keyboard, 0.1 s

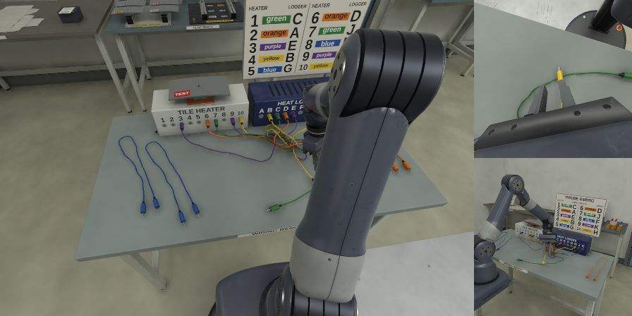R 270 567 446, 25 94 -25, -71 0 -71, 26. Base. Head -9 50. Camera 648, 1 77 64, 100 -1 0

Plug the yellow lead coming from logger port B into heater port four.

> d5 f6 s10 e4
